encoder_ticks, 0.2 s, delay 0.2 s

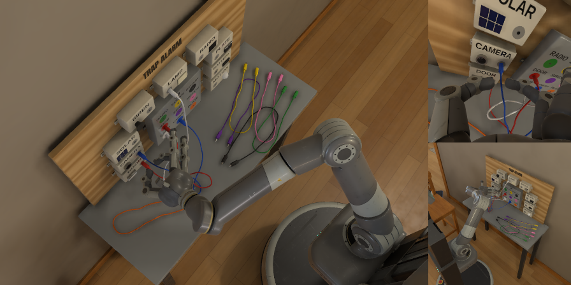R joints 3 37 64 106 91 -81 26, 676 364 177, 92 -2 -39, 11 -94 31, 19, tips 0 -22 158, 30 124 157, 0 20 160, -30 125 157. Torso joints 497. Base. Camera 234 574 1490, 26 -28 -92, -70 -71 3
2079,2471,2776,3249,3079,1122,2344,19,0,-22,158,30,124,157,0,20,160,-30,125,157,497,0,0,2048

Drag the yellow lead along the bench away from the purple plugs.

2147,2354,2916,3242,3390,1106,2254,18,0,-22,158,30,124,157,0,20,160,-30,125,157,497,0,0,2048
